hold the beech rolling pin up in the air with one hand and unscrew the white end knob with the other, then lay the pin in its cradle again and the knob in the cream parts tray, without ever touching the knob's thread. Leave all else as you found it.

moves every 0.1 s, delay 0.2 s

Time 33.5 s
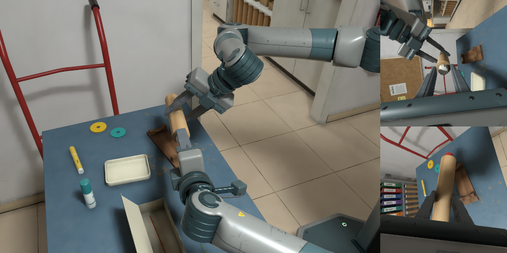C538 R490638435436573523575566500044e537608501 L496630403483518597502598482039e588626308

L502499500488513570500
L502498500489513570500
L502498500489513571500
L501498499488513571500
L501498499488513571500
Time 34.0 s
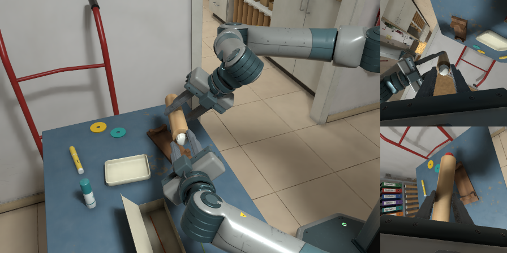C538 R490638435436573523575566500044e537608501 L497630403483518597416549477039e588632311

L502499500488513571500
L502499500488513571500
L502499500488513571500
L502498500488513571500
L502498500488513571500
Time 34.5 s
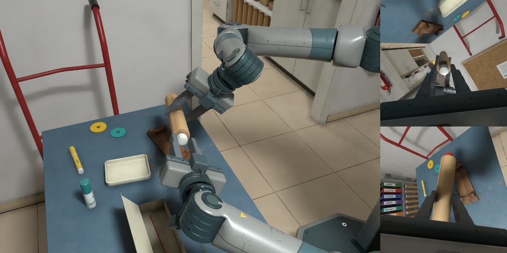C538 R490638435436573523575566500044e537608501 L497630402483518597413451494039e588637315

L502499499488512569500
L502499499490511563500
L502499499491510553500
L501498500494507538500
L501498500496504524478
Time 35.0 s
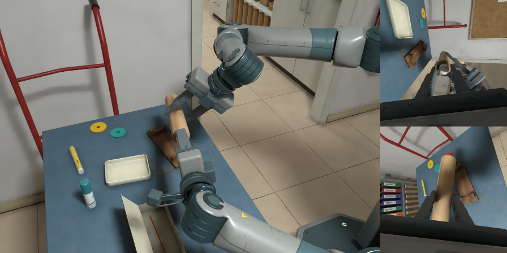C538 R490638435436573523575566500044e537608501 L497630402483517597492402516039e589641319

L502499500498502512500
L502499499499501504500
L502499499500499496500
L502499499502498488500
L502499499504495475500
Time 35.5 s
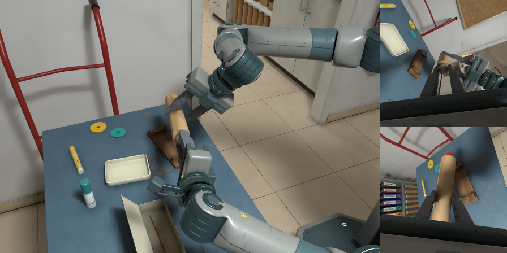C538 R490638435436573523575566500044e537608501 L496630403483517597520404521026e588642320

L502499499506493462500
L502499499509491448500
R501497500500500501500 L502498499511489439500
L502499499511488433500
L502498499512488431500
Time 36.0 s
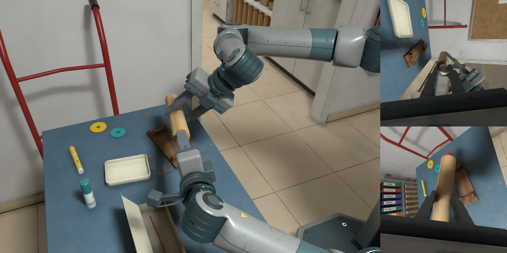C538 R490638435436573523575566500044e537608501 L496630403483517597473405512026e588641319

R502498499 L502498499512488431500
L502499499512488431500
L502498498512487431500e498487491
L502498499512487430500
L502498499512487430500
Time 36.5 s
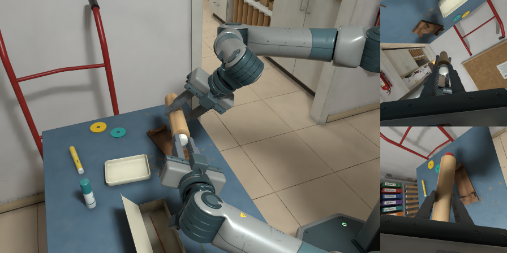C538 R489638435436573524575566501044e537608501 L496630402483518597405469490026e588637315

L502498499512487431500
L502498499512487431500
L502498499512486431500
R502498500499501500500 L502498499512486431500
L502499499512486431500
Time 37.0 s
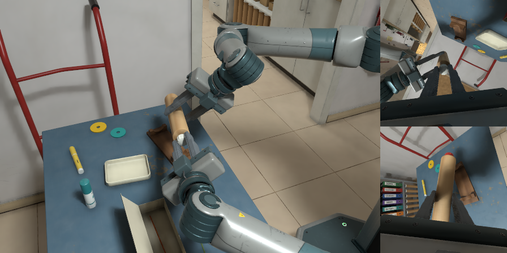C538 R490638435435573523575566501044e537608501 L497630402484518597427564476026e588632311

L501499499512487431500
L501499499512487430500
L501499499512487430500
R501497499 L502498498512487431500
L502498498512487431500
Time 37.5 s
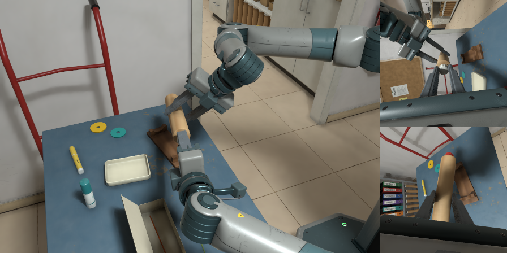C538 R490638435436573523575566501044e537608502 L497630402484518597519597486026e588626308

L502498499512487431500
L502498499511487430500
L502499499511487431500
L502499499511487431500e498478497
L502499499512487431500
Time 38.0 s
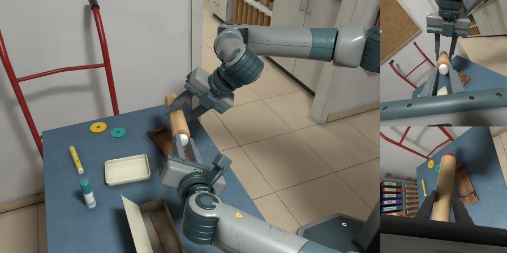C538 R489638435436573523575566501044e537607502 L497630402484517597593536509026e587619305

L502498498512487430500
L502498498511487430500
L502498497511487431500
L502498497511487431500
L502499497512487431500
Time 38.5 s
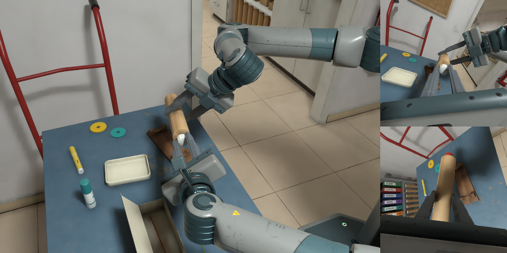C538 R490638435436573523575566501044e537608502 L497630402484517597577441524026e587610304

L502499497511488433500e495470507
Re499501497 L502499498510490443500e493461513
L502498500507492455500e491451521
L501498499505494467500e491453526
L500497498503496480500
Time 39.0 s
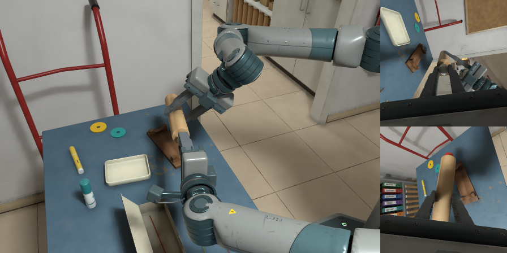C538 R489638435436573523575566499044e537608502 L497630401484517597494402516026e586599304

Le495484515
L501498498
R502498499501499500500
hold
R502498500
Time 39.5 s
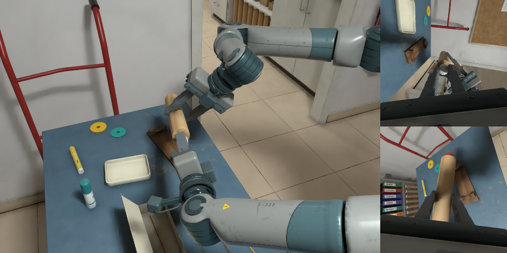C538 R489638435436573523575566500044e537608501 L497630401483518597471405512026e584586310

hold
hold
R500500507 L503497492499501509500
R498504516502497500500 L504496484497503519500
R493514526506489497500 L505494478493506533500
R488524530511481494500 L505494479489508543500
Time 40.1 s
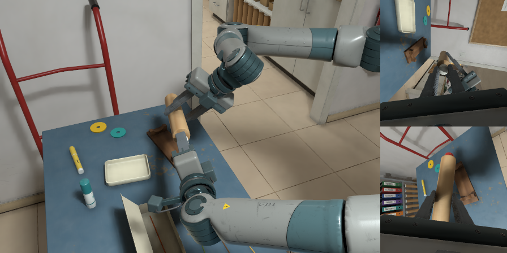C538 R489638435436573523575566501044e538607502 L497630401483518597472405512026e584585310

R484535531515474492500 L505493483486509551500
R483543528517471491500 L503493486484510556500
R487545521514475493500 L503493488483510558500
R492543514510482495500e512510517 L502492488483510558500e509501484
R497535507e506509508 L502492489484510554500e509501485
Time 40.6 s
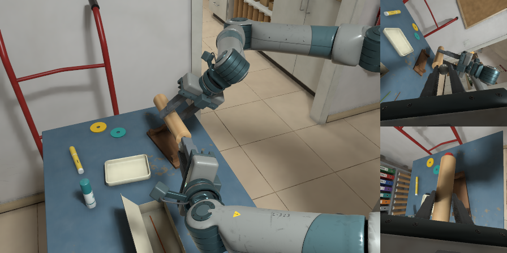C538 R484649447437575518576557530044e545609517 L498628393482522596532409527026e588586303

R500526503503496499500 L502492490486509549500e508502487
R501514500 L501493492489507539500
R501506499 L502495495492505529500
L501497497
L502498498498501508500
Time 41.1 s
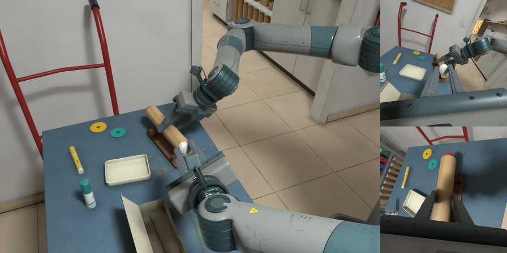C538 R481663450438577515573550547044e548613522 L498625389476527593587463533026e592585296

hold
hold
hold
R501505500 L499500502496502508500
R501512500 L495502506491504517500
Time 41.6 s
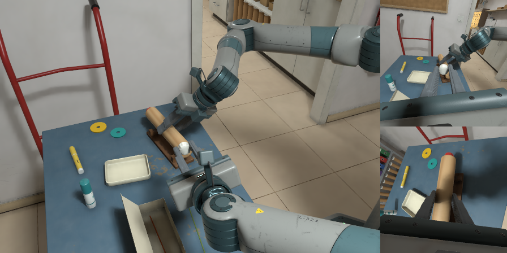C538 R481664450438577515573550547044e548613522 L498625389474527593592478533026e593586294

R501517500 L490505511484507528500
R501515499 L486507514479509537500
R502508499 L483507516474511545500
R502503499500499500516 L481507517472513549500
L480507517470514551500
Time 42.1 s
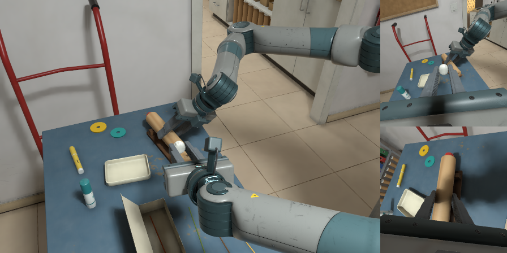C538 R481670450438577515573550547044e548616522 L494627392471535589596514525026e591585297

R502498500 L479508517469516550500
R506494499 L479508517467518549500
R511487497 L479508518465520547500
R519476496 L479507517464521546500
R525465496500500500518 L479507517463522544500
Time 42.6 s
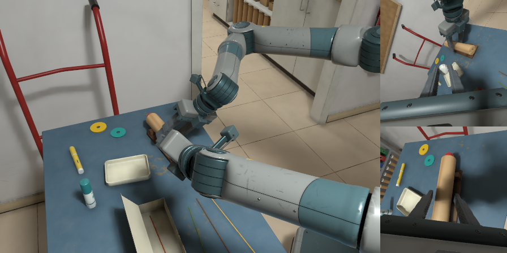C538 R482669450438577514573550547060e549616522 L485631399461548578563576485026e587583305

R524452503e501480506 L480507517462524543500
R519443511500501500531e503475509 L479507517461525541500
R512441519e507473515 L480507517460527539500
R507446522501501500507e508476515 L480507517459528536500
R503457519501500500500 L480509517458529534500
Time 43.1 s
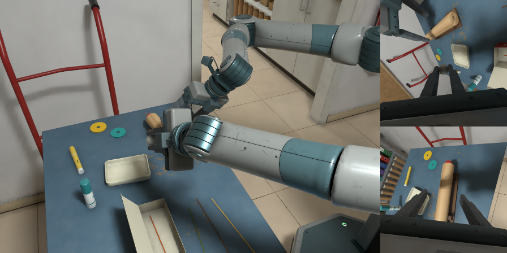C538 R490653451438577514572550547093e549610524 L476634407451560564498572431026e582579319

R502469515 L479513517458529532500
R502481508 L478523518461526529500
R502490504 L477536518467523525500
L479547516477516518500
L482553514486509511500
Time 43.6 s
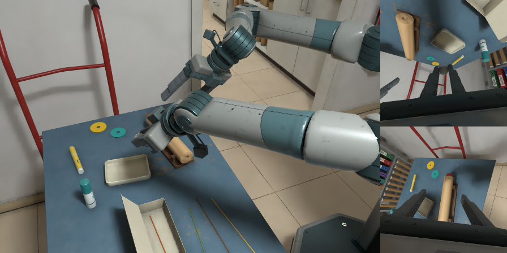C538 R491639458438577515573550547100e552602529 L467641414444568547444511418026e577578337

L485554511
L488552509497501502500
L491543507
L495533505
L498520502
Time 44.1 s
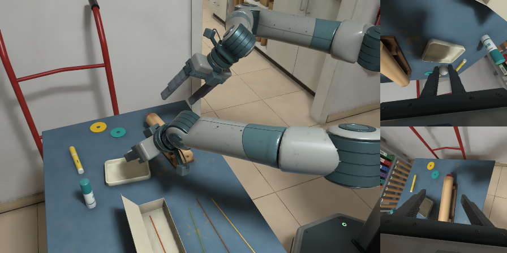C538 R491638458438577515573550547100e552602529 L459662420441569542434490426026e574596353

hold
hold
hold
hold
L503498500
hold
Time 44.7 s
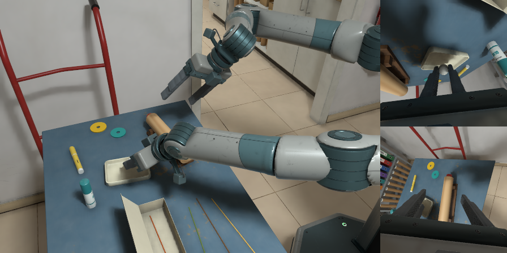C538 R491638458438577515573550547100e552602529 L457669421441569542434489425026e575606360

R501499500
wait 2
L503499499501500501500
L503501499
L503503499
R501498499 L503505499
L503505499
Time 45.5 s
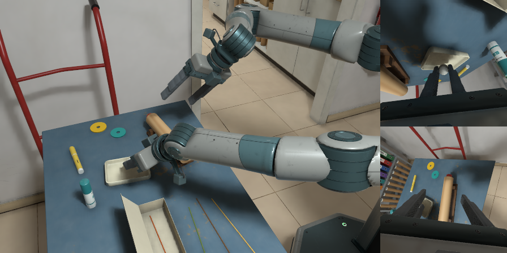C538 R491638458438577515573550547100e552602529 L457669421441568542435490425026e575606359

L503506500
L503506499
L503506500
L503505499
L503505500
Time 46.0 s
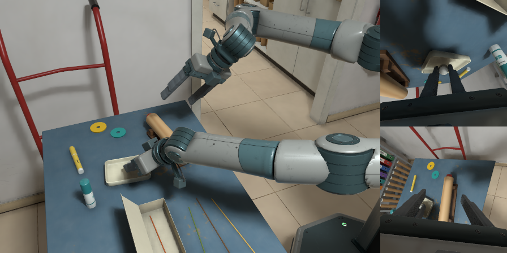C538 R491638458438577515573550547100e552602529 L457673421441568543435490425026e575608360

L503505499
L504505499
L504498499
hold
hold
